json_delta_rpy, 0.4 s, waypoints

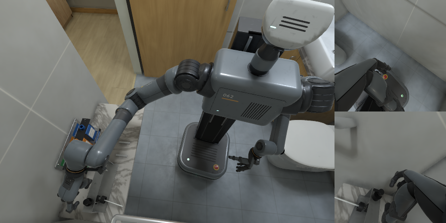R 574 -517 973, 11 -3 -99, 97 -20 11, 28, tips 17 16 108, 27 76 109, 6 44 74, -13 40 66. L 195 138 662, 11 -76 -64, -26 -64 72, 96, tips 17 13 122, 29 -106 123, 6 -107 125, -18 -107 121. Base. Camera 510 -174 1700, -46 -15 -87, -28 96 -2

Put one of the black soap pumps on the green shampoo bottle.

{"right": {"position": {"x": 20.9, "y": 15.2, "z": -1.4}, "rotation": {"roll": 0.4, "pitch": 0.0, "yaw": 8.9}, "grip": 0.28, "thumb": {"thumb_x": 0.1, "thumb_y": 0.2, "thumb_z": 0.0}, "index": {"index_x": -0.5, "index_y": -0.3, "index_z": -0.1}, "middle": {"middle_x": 0.0, "middle_y": 0.0, "middle_z": -0.7}, "ring": {"ring_x": 0.0, "ring_y": 0.0, "ring_z": 0.1}}, "left": {"position": {"x": -0.2, "y": 0.1, "z": 0.0}}}
